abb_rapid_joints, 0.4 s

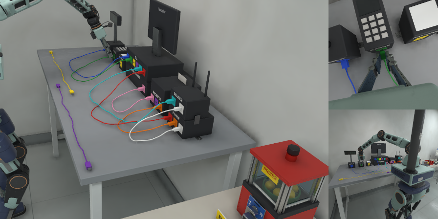R joints -23 65 21 60 -49 44 62, 689 345 910, 42 -3 -91, -2 -100 2, 17. Torso joints 418. Base. Camera 162 -1550 1547, 40 80 -46, 91 -41 8
MoveAbsJ [-23.1,64.5,20.6,60.5,-48.6,44.4,61.7], vmax, fine, tool0;
g_MoveTo 16.9;
Set_torso [418.5];
Set_base [0.0,0.0,0.0];

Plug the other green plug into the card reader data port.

MoveAbsJ [-23.0,65.3,20.4,59.0,-48.7,44.1,61.2], vmax, fine, tool0;
g_MoveTo 0.0;
Set_base [0.0,-0.2,0.0];
